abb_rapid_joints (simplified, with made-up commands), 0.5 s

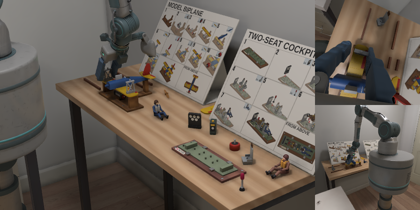R joints 12 57 111 78 33 18, 541 26 79, 16 51 -85, 97 -25 3, 42. Torso joints 337. Base. Camera -704 -1334 726, 68 62 -39, 66 -75 -4
MoveAbsJ [12.0,57.3,111.0,77.6,33.0,17.9], v10, fine, tool0;
g_MoveTo 42.5;
Set_torso [337.4];
Set_base [0.0,0.0,0.0];

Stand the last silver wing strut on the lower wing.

MoveAbsJ [12.5,55.8,111.4,75.5,33.4,19.8], v20, fine, tool0;
Set_base [0.2,0.0,0.0];
